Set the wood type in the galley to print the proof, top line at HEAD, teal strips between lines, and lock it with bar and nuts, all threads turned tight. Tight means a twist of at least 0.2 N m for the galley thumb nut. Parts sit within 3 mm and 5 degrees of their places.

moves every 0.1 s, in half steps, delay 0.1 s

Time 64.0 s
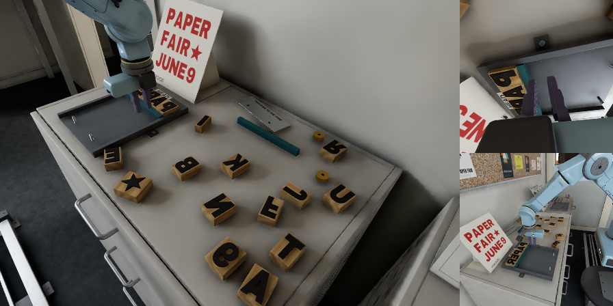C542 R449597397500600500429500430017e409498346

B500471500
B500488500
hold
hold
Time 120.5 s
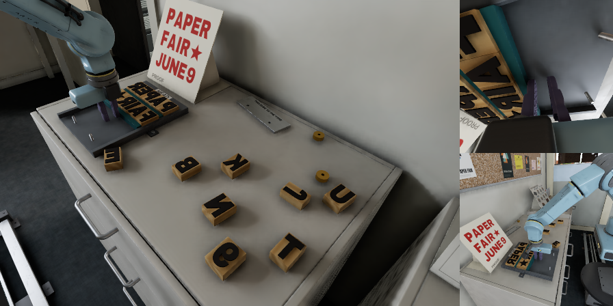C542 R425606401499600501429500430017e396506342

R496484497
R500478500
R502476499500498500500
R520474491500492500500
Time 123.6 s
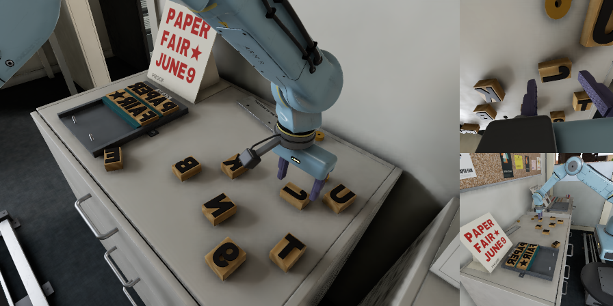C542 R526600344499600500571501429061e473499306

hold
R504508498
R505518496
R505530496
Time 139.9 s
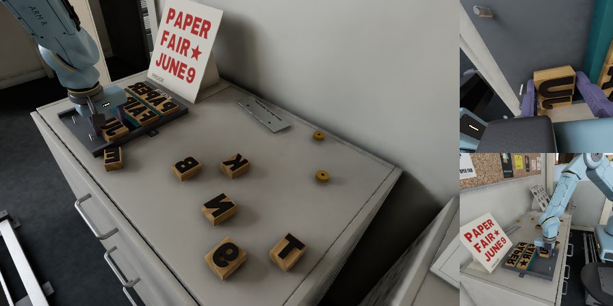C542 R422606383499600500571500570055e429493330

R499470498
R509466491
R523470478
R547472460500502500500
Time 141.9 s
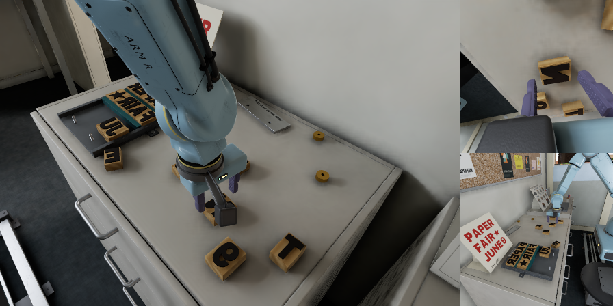C542 R488599325499600501579500561061e464480287

hold
hold
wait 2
R501510502
R502520504498500501500
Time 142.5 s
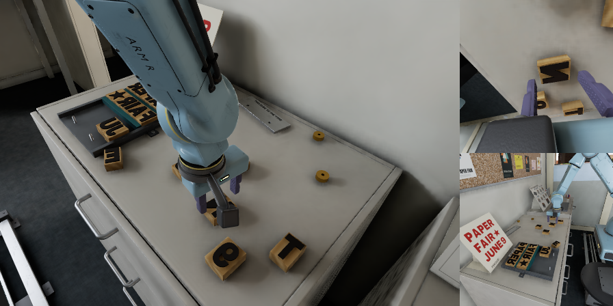C542 R489599325500600501579500561061e464480287

R502530504
R501534502
R503526501
R504516503
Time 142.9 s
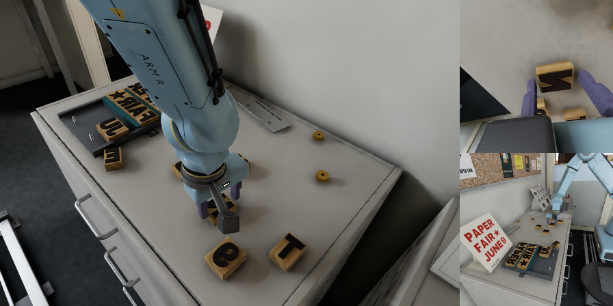C542 R489604325499600500579501561061e467484290

hold
hold
R500500500
hold
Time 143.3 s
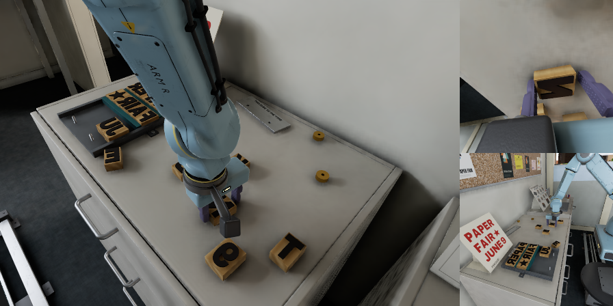C542 R490607326499600500579501561061e468485292

R500500500500500500482
hold
hold
hold
hold
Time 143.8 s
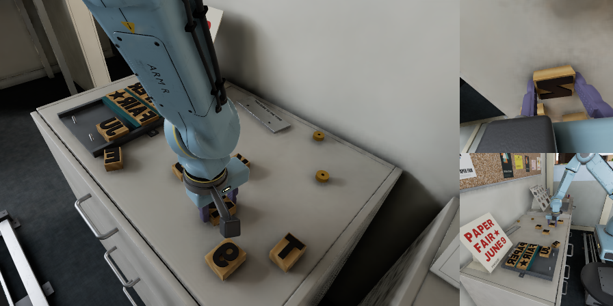C542 R490607326499600500579501561050e468485292

hold
R500498500500500500490
R500488500
R500476500
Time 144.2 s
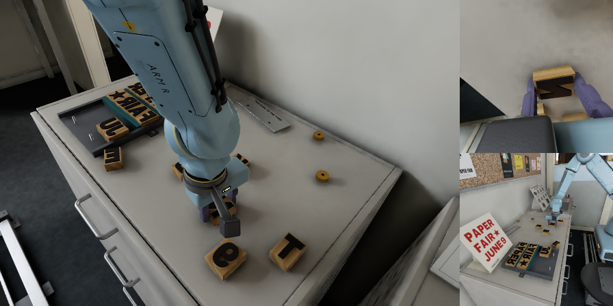C542 R490607326499600500579501561050e468485292

R500466500
R499462503500502500500
R487464515500516500500
R472470533500532500500
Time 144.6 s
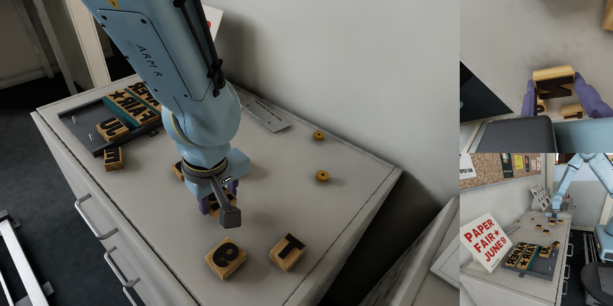C542 R489601326499600500580501560049e465481288

R452478554500556500500
R441480568500580500500
R434482576500590500500e427492566
R431486579498594501500e423496567
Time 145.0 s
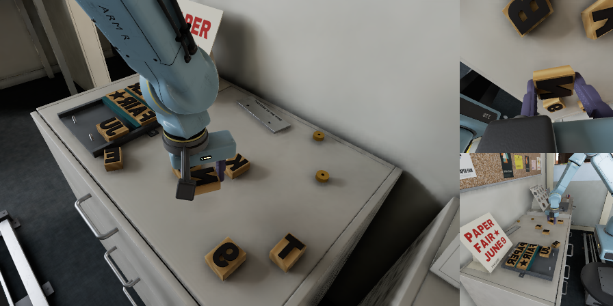C542 R482596334499600500595501532049e455478295

R429488580497594499500e426502564
R429492580499596498500
R428496581500594500500
R429498580500594500500
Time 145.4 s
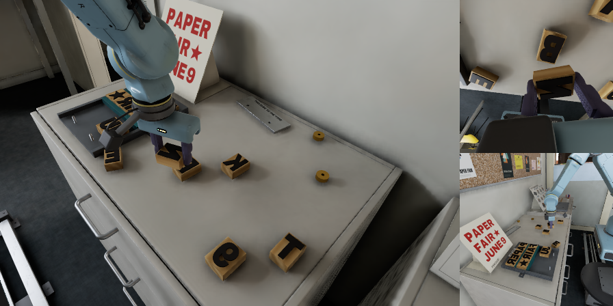C542 R467593351499600500592500462049e439478310

R428500583500596500500
R428504583500596500500
R429508580500596500500
R429510580500596500500
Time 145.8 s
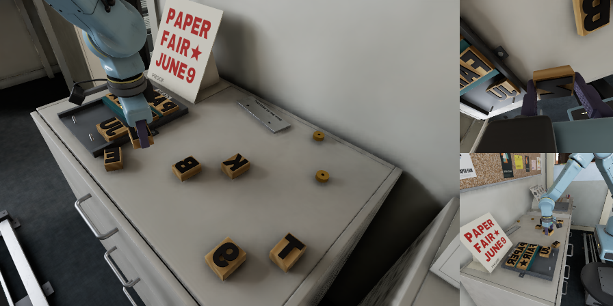C542 R449592371499600500536500407049e422483322

R432512576502594499500
R437514572502592499500
R439516571500590500500
R442518565500580500500
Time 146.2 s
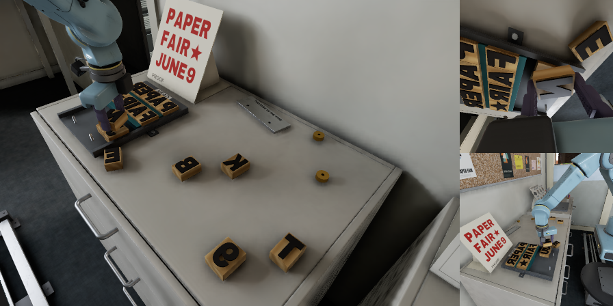C542 R434595388500600500466500406049e405492332

R455518550500554500500
R471512532502528499500
R489506514503512501500
R497502504
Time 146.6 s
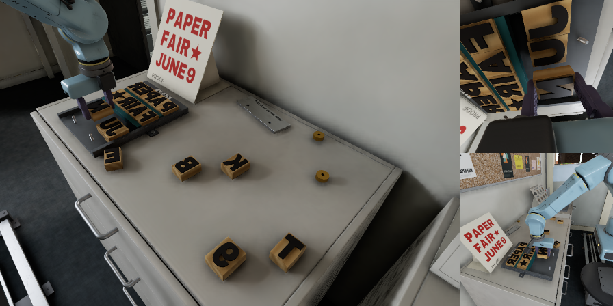C542 R424598399500600500430500428049e395501339

hold
hold
hold
R502508499497500499500
R503516496
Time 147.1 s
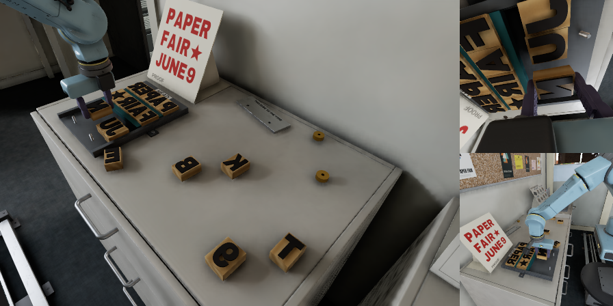C542 R423599400499600501429500429049e395501339

R501522497
R501522497
R501524497
R505522496
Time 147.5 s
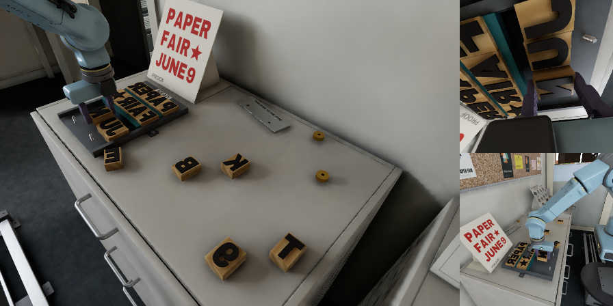C542 R424603399500600500429500430049e395504340

R503514496
R502506499
hold
hold
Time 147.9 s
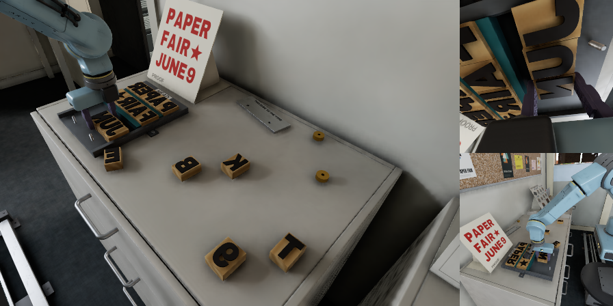C542 R424606399499600500429499429049e395505341

R502502499500500500510
R502502499500500500505
R500502500
hold
R501496502
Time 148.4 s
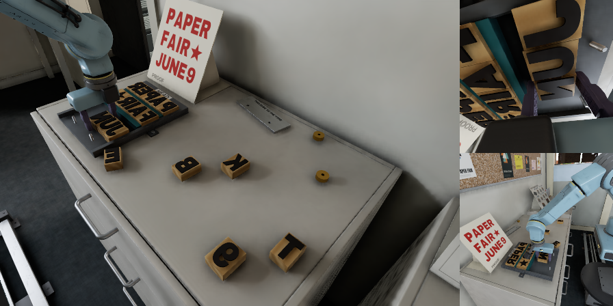C542 R424606399499600500429499430055e396505341

R503492501
R503482501
R501470502
R503464492500494500500
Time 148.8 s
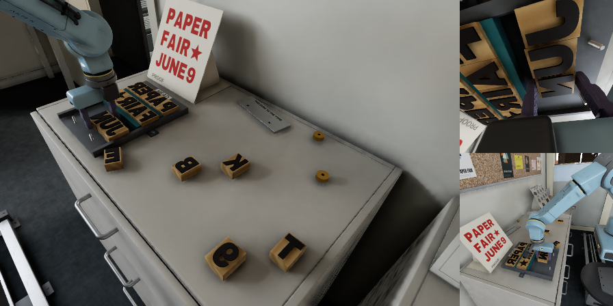C542 R425605399499600500429499429055e396504341

R507468477500482500500
R514474460500460500500
R520484444500436500500
R522492430500420500506
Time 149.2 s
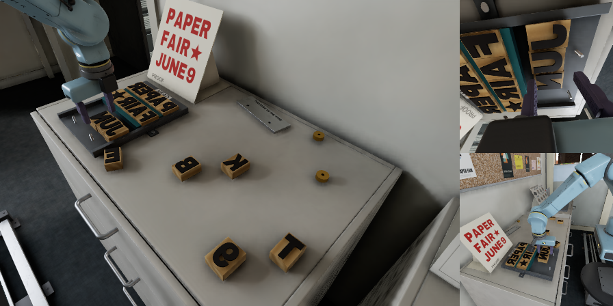C542 R426598395499600500437500422055e398497336

R525496422500412500500
R523502427498414501500
R519510438498420501500
R516514450500438500500
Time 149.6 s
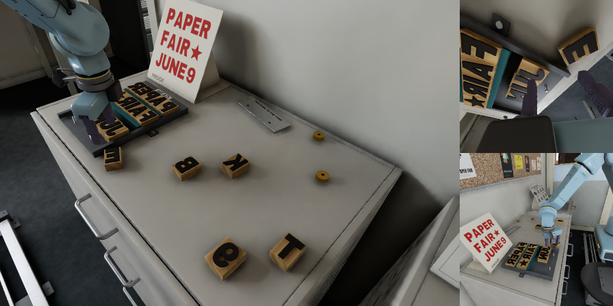C542 R432597378499600500500500400061e409486327

R512514461500466500500
R507510477500486500500
R502504490
hold
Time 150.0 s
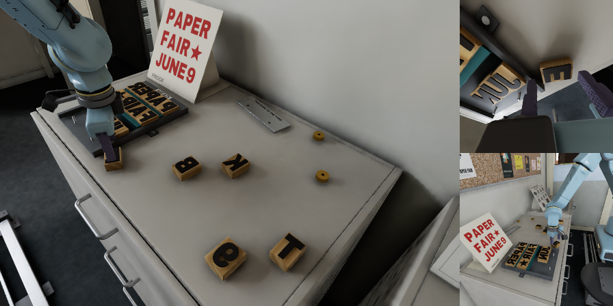C542 R434599370499600500530500405061e415484324

hold
hold
hold
R503510496
R504522494497502499500
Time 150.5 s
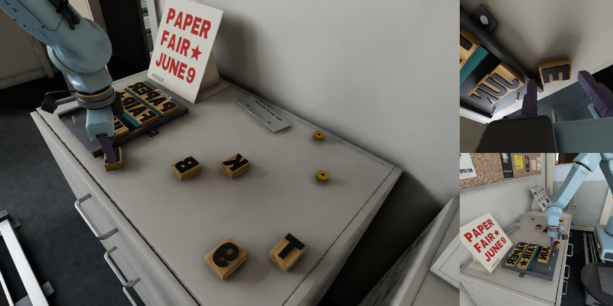C542 R434599369500600500531501405061e415483324

R502532495
R499534498
R500528496
R502516495
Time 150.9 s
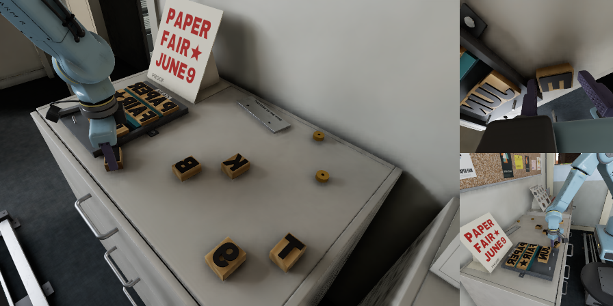C542 R435605368500600499530499405061e416487327

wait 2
R500500500
hold
R500500500500500500482
hold
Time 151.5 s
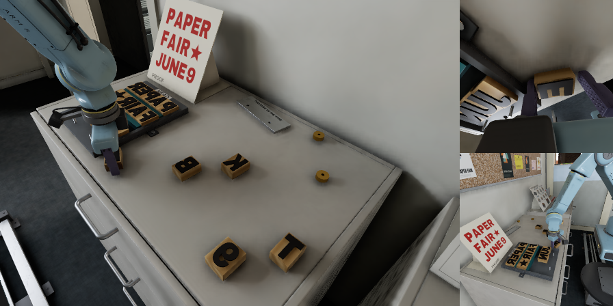C542 R435608368500600499530499405061e417488328

hold
hold
hold
hold
